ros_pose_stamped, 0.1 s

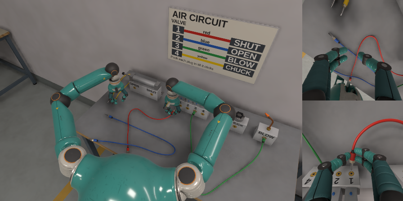R 548 -123 81, 5 -2 -100, 32 95 0, 7, tips 0 -12 145, 12 11 146, -12 12 147. L 540 199 143, 0 0 -100, 40 -91 0, 25, tips 0 21 146, 12 -20 147, -12 -20 147. Base. Camera -239 -180 1015, 67 16 -72, 19 -98 -4
right_pose: {position: {x: 0.5482, y: -0.1229, z: 0.0807}, orientation: {x: 0.160, y: 0.987, z: -0.006, w: 0.024}}
right_gripper: {position: 0.0070}
right_thumb: {thumb_x: 0.0000, thumb_y: -0.0125, thumb_z: 0.1447}
right_index: {index_x: 0.0115, index_y: 0.0114, index_z: 0.1464}
right_middle: {middle_x: -0.0115, middle_y: 0.0118, middle_z: 0.1466}
left_pose: {position: {x: 0.5401, y: 0.1990, z: 0.1429}, orientation: {x: -0.979, y: -0.206, z: -0.002, w: 0.002}}
left_gripper: {position: 0.0247}
left_thumb: {thumb_x: 0.0000, thumb_y: 0.0214, thumb_z: 0.1457}
left_index: {index_x: 0.0115, index_y: -0.0204, index_z: 0.1468}
left_middle: {middle_x: -0.0115, middle_y: -0.0204, middle_z: 0.1468}
base: {forward: 0.0000, left: 0.0000, turn_left: 0.000}

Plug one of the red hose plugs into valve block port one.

right_pose: {position: {x: 0.5699, y: -0.1372, z: 0.0597}, orientation: {x: 0.121, y: 0.993, z: -0.001, w: -0.002}}
right_gripper: {position: 0.0000}
right_thumb: {thumb_x: 0.0000, thumb_y: 0.0073, thumb_z: 0.1350}
right_index: {index_x: 0.0115, index_y: -0.0042, index_z: 0.1391}
right_middle: {middle_x: -0.0115, middle_y: -0.0036, middle_z: 0.1394}
left_pose: {position: {x: 0.5404, y: 0.1991, z: 0.1430}, orientation: {x: -0.979, y: -0.206, z: -0.002, w: 0.002}}
left_gripper: {position: 0.0249}
left_thumb: {thumb_x: 0.0000, thumb_y: 0.0219, thumb_z: 0.1459}
left_index: {index_x: 0.0115, index_y: -0.0201, index_z: 0.1470}
left_middle: {middle_x: -0.0115, middle_y: -0.0201, middle_z: 0.1470}
